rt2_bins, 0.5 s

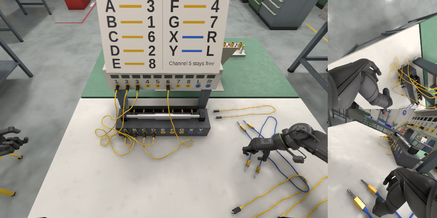R 358 -378 30, -26 8 -96, 42 91 -3, 21, tips 13 16 90, 14 62 91, 5 37 62, -8 34 55, -18 33 50. L 357 441 239, 36 -92 -16, 0 -18 98, 23, tips 14 -15 91, 14 -64 92, 6 -37 62, -8 -34 55, -18 -33 50. Base. Head 0 53. Camera 126 0 677, 61 0 -80, 0 -100 0

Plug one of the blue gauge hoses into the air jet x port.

0 128 128 106 128 126 128 213 129 131 128 129 126 128 128 128 128 128 128 128 128 128 128 128 128 128 128 128 128 180 128 128 128 128 128 128 128 128 128 128 128 128 128 128 128 128 128 128 128 128
